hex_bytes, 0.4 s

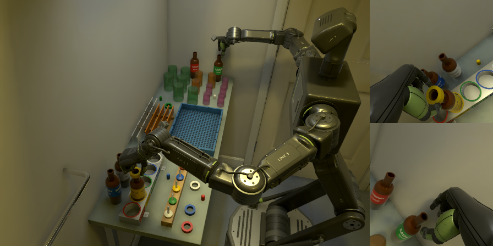R 226 828 1644, -3 98 21, -19 -21 96, 27, tips 15 18 124, 15 76 125, 6 44 75, -10 40 66, -22 39 60. L -161 840 737, 1 100 1, 96 -1 -30, 22, tips 15 -20 124, 15 -70 125, 7 -45 63, -10 -43 56, -22 -42 51. Base. Camera 1021, 1 64 77, 100 -2 0

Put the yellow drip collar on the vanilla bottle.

800800800800800800B8D8008008008008008008008008008008008008008008007FA800931800800800ECD800800800800800800800800800800800800800800800800800800
